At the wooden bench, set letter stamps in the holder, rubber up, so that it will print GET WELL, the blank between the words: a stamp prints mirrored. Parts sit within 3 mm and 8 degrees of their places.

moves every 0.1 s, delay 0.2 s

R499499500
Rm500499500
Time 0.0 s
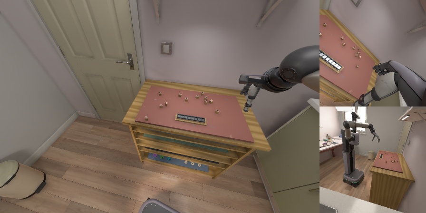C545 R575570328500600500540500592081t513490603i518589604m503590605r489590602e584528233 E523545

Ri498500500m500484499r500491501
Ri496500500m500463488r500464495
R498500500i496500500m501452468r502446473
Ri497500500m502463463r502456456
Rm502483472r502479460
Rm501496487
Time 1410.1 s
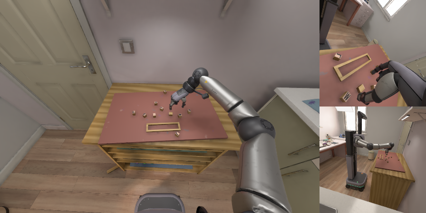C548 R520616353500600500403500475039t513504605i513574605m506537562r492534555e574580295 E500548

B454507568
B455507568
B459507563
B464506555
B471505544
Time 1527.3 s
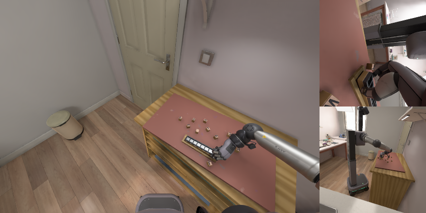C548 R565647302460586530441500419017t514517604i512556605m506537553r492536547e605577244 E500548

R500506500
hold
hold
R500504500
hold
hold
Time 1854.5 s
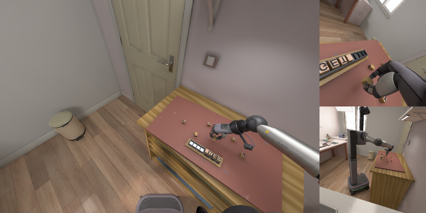C548 R572642322500600500411500546006t513526603i513551605m506538554r492535548e605576244 E500548

hold
hold
R499499500501500500500
hold
hold
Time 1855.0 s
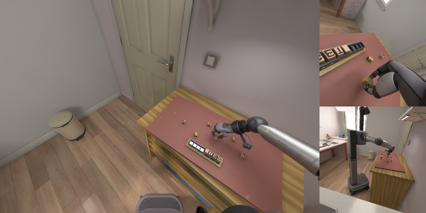C548 R575644325500600500415501553006t513526603i513551605m506538554r492535548e605575246 E500548

hold
hold
Re500508498
Re501514496
Re501521494
R499498500e501524493
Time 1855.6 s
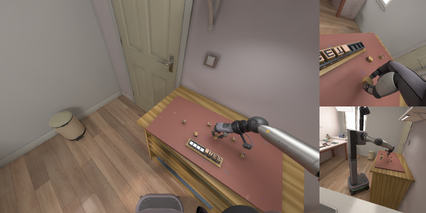C548 R575643325500600500415500553006t513526603i513551605m506538554r492535548e605575246 E500548

Re501527493
R499498500e501529494
Re500530495
Re500529496
Re500528497
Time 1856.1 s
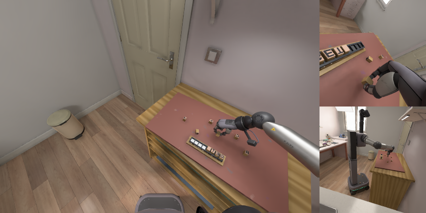C548 R575635325500600501415500553006t513526603i513551605m506538554r492535548e605576243 E500548

Re500527498
R499500500e500524499
Re500520500
Re500515500
hold
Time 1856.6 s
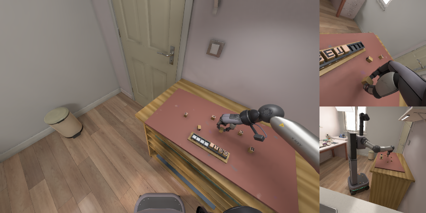C548 R575624325500600500415500553006t513526603i513551605m506538554r492535548e605578242 E500548

Re500506500
hold
hold
hold
R499507499
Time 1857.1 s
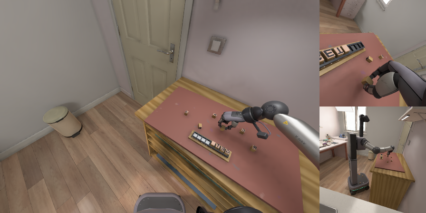C548 R575621325500600500415500553006t513526603i513551605m506538554r492535548e605578242 E500548

R499513499
R500518499
R500517499
R500514499
R500510499
